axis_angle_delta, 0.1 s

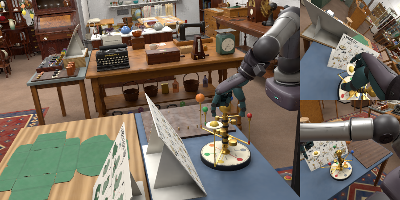R 505 495 299, -1 0 -100, 97 -26 -1, 52, tips 15 1 125, 15 92 125, 6 44 74, -10 40 66, -22 39 59. Base. Camera 773 1422 736, -1 -93 -36, -99 5 -9

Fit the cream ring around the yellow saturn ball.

position: -0.8 1.2 0.2; rotation: 0.29 0.96 0.01 0.1; gripper: 5.2; thumb: 0.0 0.0 0.0; index: 0.0 0.1 0.0; middle: 0.0 0.0 0.0; ring: 0.0 0.0 0.0; little: 0.0 0.0 0.0
base: 0.0 0.0 0.0
